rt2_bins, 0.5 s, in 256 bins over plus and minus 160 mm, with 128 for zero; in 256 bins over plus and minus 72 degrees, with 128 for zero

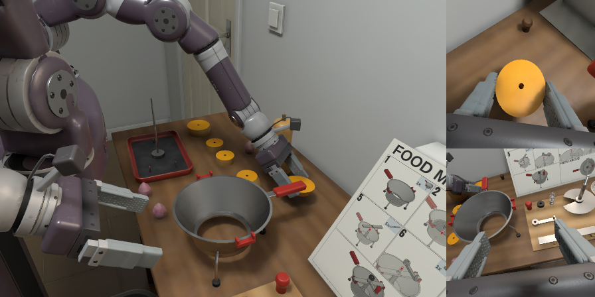R 168 -314 233, 84 -2 -55, -5 -100 -5, 94. L 570 -126 56, 43 -53 -73, -78 -63 0, 66. Base. Camera 138 -673 574, 33 78 -52, 92 -39 0

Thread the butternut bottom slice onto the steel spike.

0 128 128 128 128 128 128 0 61 178 166 129 128 132 80 128 128 128
